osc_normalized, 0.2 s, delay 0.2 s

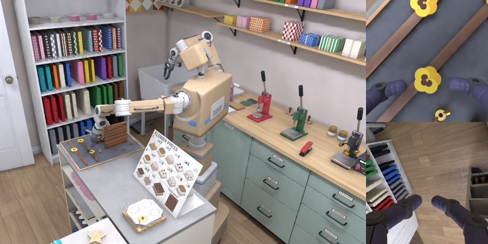R 423 -205 1191, 42 -7 -90, -69 62 -37, 12, tips 0 -15 146, 0 14 146. L 496 513 893, 31 14 -94, 40 -92 0, 49, tips 0 33 131, 0 -32 131. Base. Camera -828 1673 2031, 44 -76 -48, -85 -52 5

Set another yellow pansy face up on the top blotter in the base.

[0.000, 0.000, 0.000, 0.000, 0.000, 0.000, 0.80, 0.000, 0.000, 0.000, 0.000, 0.000, 0.000, 0.004, 0.001, -0.021, 0.000, 0.000, 0.000, 0.23, 0.000, 0.000, 0.000, 0.000, 0.000, 0.000, 0.000, 0.000, 0.000]
